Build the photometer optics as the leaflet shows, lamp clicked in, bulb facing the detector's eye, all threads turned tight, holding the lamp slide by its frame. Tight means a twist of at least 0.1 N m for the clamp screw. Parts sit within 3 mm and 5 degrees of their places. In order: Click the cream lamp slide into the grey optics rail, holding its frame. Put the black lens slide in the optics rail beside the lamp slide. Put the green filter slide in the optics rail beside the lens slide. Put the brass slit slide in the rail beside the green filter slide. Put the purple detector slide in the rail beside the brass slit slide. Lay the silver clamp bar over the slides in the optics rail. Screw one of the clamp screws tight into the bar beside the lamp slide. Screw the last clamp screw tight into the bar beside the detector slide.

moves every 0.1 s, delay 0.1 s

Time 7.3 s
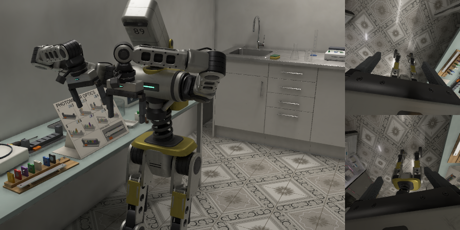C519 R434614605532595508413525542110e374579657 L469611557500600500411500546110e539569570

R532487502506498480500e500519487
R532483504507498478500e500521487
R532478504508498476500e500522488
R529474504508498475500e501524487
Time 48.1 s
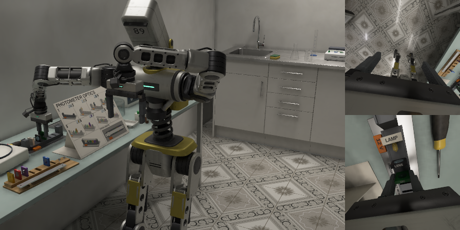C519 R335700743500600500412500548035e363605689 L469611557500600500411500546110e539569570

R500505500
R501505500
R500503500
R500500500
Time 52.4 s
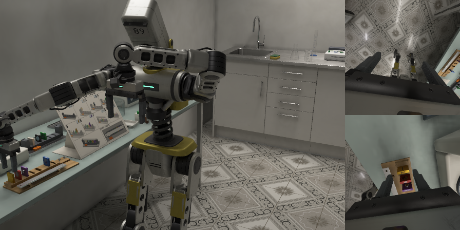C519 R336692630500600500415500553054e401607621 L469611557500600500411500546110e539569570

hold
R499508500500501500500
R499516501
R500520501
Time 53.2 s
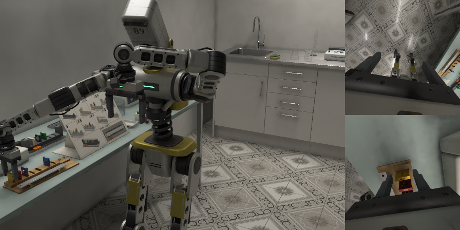C519 R336701630500600500416500554054e399613622 L469611557500600500411500546110e539569570

hold
hold
hold
R500500500500500500460
R500500500500500500460
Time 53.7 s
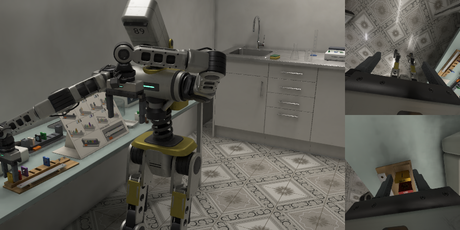C519 R336703630500600500416500554054e399614622 L469611557500600500411500546110e539569570

R500500500500500500460
R500500500500500500490
R500496500500500500490
R500489500500500500490e499491499
R499480500e501484498
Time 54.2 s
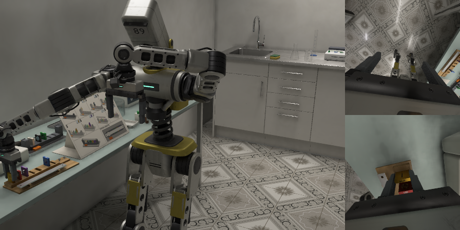C519 R336702630500600500416500554035e399614622 L469611557500600500411500546110e539569570

R500472500
R500462503
R501454509
R500453521501499500500
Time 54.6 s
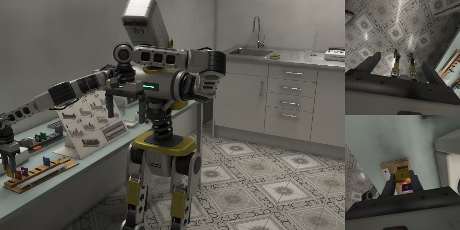C519 R335691631500600500416500554035e400606621 L469611557500600500411500546110e539569570

R501457536
R501466549
R501475558500499499500
R501485562
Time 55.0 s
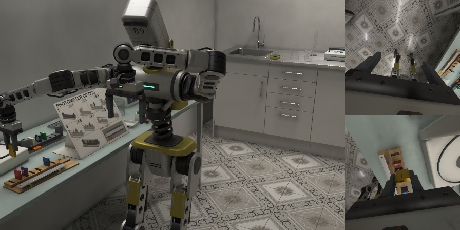C519 R336673645500600500415500553035e400594622 L469611557500600500411500546110e539569570

R501491563500499500500e477487519
R502495564e474488523
R502498564500499500500
R501500564
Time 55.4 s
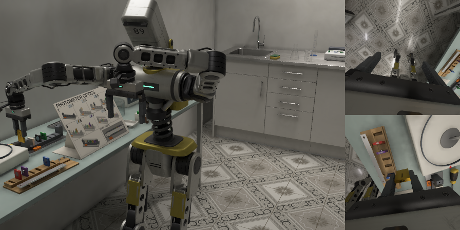C519 R337668671500600500415500552035e391588630 L469611557500600500411500546110e539569570

R501500564501499500500
R501499564
R501499563500499500500
R502501563500498500500
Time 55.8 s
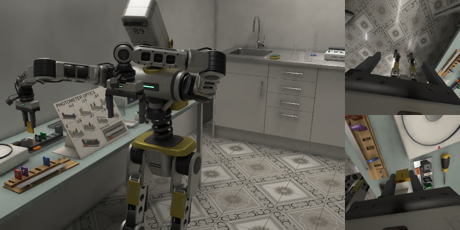C519 R338668698500600500414500551035e378588644 L469611557500600500411500546110e539569570

R502503564
R501507563
R501512562
R501519557501499501500
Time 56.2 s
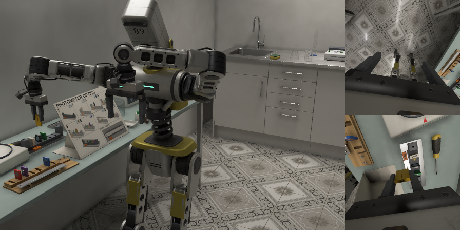C519 R339670725501600499413501549035e367590664 L469611557500600500411500546110e539569570

R501527550
R501532538
R501535526500500500500
R500533514
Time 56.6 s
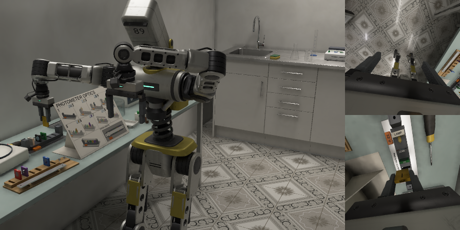C519 R340681747500600500412500548035e363597685 L469611557500600500411500546110e539569570

R500529506
R500520502
R500509500
hold
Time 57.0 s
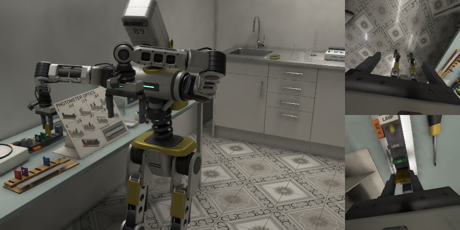C519 R340693751500600500412500548035e363602693 L469611557500600500411500546110e539569570

hold
hold
R499501500
R499503500500499500500
R500505500
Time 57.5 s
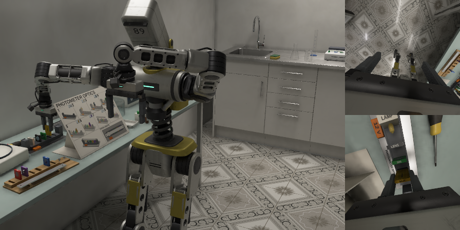C519 R340694751500600500412500548035e363602693 L469611557500600500411500546110e539569570

R500506500
R500505500
R500505500
R500505500
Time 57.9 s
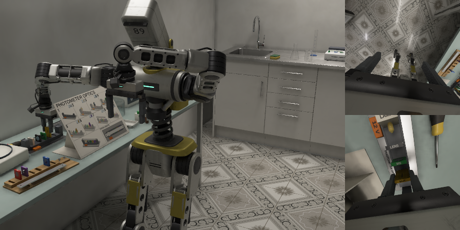C519 R340696751500600500412500547035e363603694 L469611557500600500411500546110e539569570

R500506500
R500506500
R500505499
R500504499
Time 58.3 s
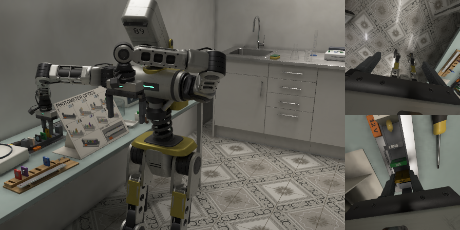C519 R340699751500600500412500548035e363604695 L469611557500600500411500546110e539569570

R500504500
R500505500
R500504500
R500503500
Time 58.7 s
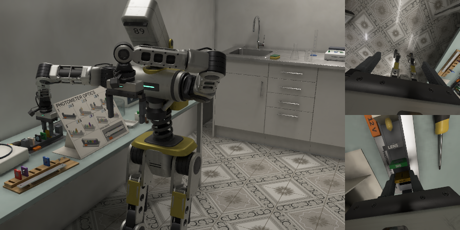C519 R340701751500600500412500547035e363605696 L469611557500600500411500546110e539569570

R500503500500500501500
R500500500500500500500
R500500500500500500500
hold
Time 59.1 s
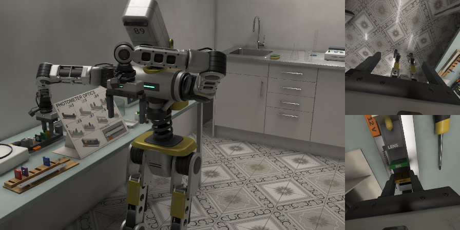C519 R340701751500600500412500547035e364605697 L469611557500600500411500546110e539569570

hold
hold
hold
R500500500500500500519
hold
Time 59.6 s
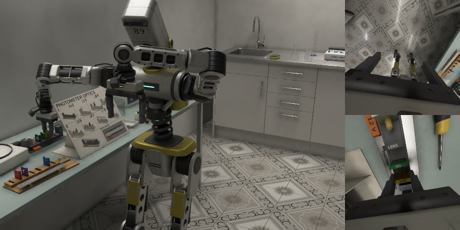C519 R340701751500600500412500547035e363605697 L469611557500600500411500546110e539569570

hold
hold
R500499500
R500491500
R500479499
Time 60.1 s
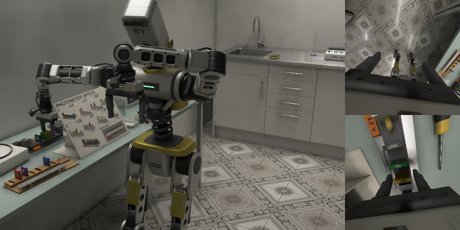C519 R340701751500600500412500547054e363605697 L469611557500600500411500546110e539569570

R500467499500495500500
R500459499500488500500
R500450497500478500500
R500446491500470500500
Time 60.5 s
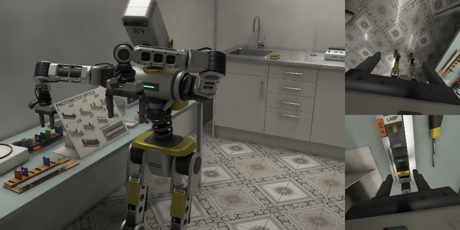C519 R340688751500600500408500540054e363600691 L469611557500600500411500546110e539569570

R501456471500464500500
R503471451500460500500
R504486439500457500500
R504495436500456499500
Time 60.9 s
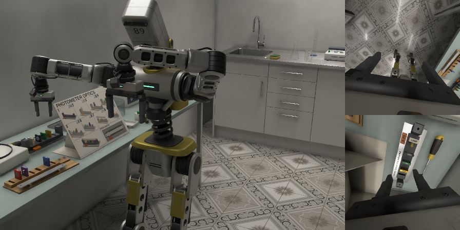C519 R340670739499600500400499491054e365591676 L469611558500600500411500546110e539569570

R504500435500454499500
R504500435500453500500
R505500435500453500500
R504500436500453499500
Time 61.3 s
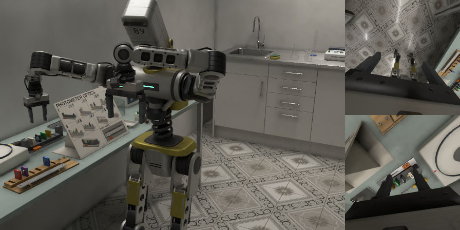C519 R341668712499600500427499431054e373583655 L469611557500600500411500546110e539569570

R504501436500452499500
R504500435500452500500
R504500435500454500500
R504500435500455500500
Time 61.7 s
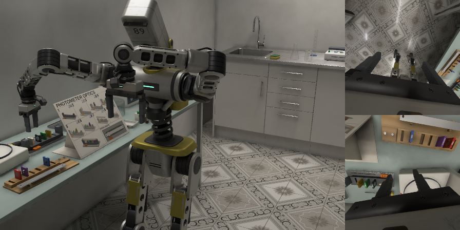C519 R343669684500600500489500401054e386578639 L469611557500600500411500546110e539569570

R504502436500456500500
R504505437499458500500
R503517445499463499500
R502529457500467499500
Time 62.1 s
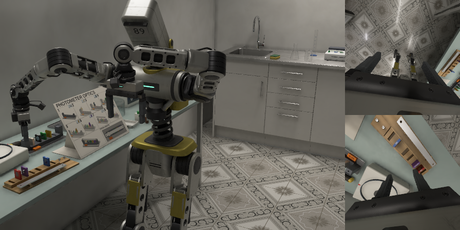C519 R344669657500600500552500414054e399577629 L469611557500600500411500546110e539569570

R501538475500473500500
R501540491499478500500
R500535500499487500500
R499528501
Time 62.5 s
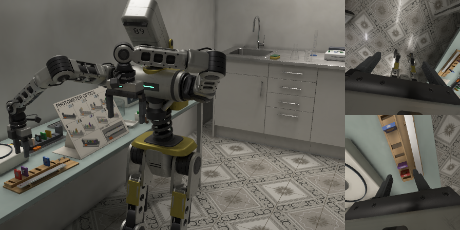C519 R345684645500600500582500443054e398584626 L469611557500600500411500546110e539569570

R500517500
hold
hold
hold
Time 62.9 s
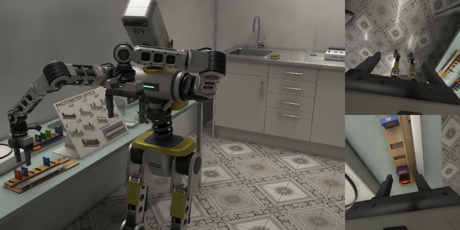C519 R345692645500600500584500447054e396589626 L469611557500600500411500546110e539569570

hold
R499508501
R500516501
R500520501e499517497
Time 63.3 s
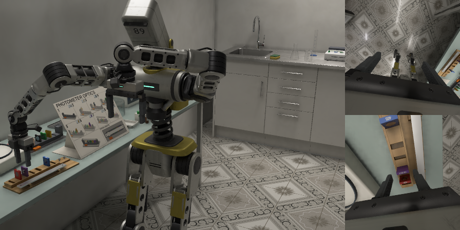C519 R345694645500600500584500446054e395590626 L469611557500600500411500546110e539569570

R500519500500499500500e503521494
R500516500e504520494
R500513499
R500508500
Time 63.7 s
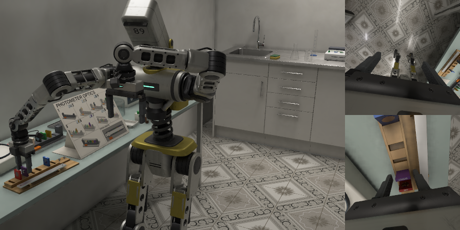C519 R345701645500600500585500447054e395598625 L469611557500600500411500546110e539569570

hold
hold
hold
R500500500500500500460
R500500500500500500460
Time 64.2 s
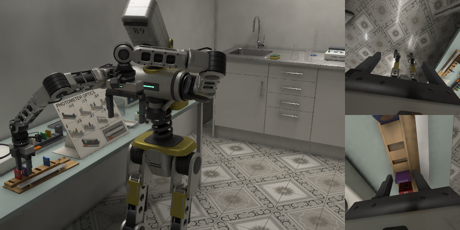C519 R345703645500600500585500447054e395600625 L469611557500600500411500546110e539569570

R500500500500500500460
R500500500500500500490
R500496500500500500490
R500490500500500500490
R500481500
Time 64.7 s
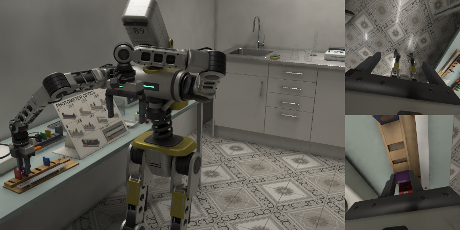C519 R345702645500600500585500447035e395599625 L469611557500600500411500546110e539569570

R500473500
R500464501
R500456504
R500450511
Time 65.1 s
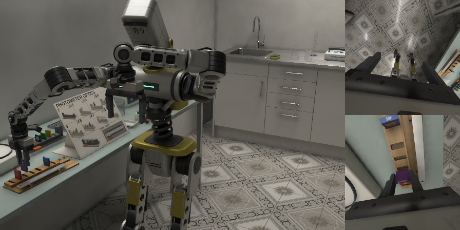C519 R345691645500600500585500447035e398592624 L469611557500600500411500546110e539569570

R500447521501499500500
R499450532
R499456542500499500500
R499465550
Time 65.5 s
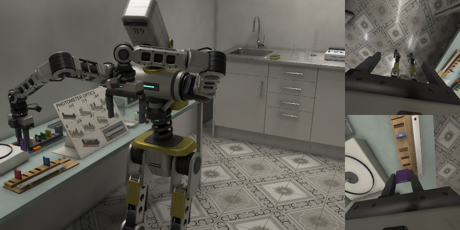C519 R345670654500600500585501448035e401578626 L469611557500600500411500546110e539569570

R499474556
R499481559501499500500
R499487561
R498491562
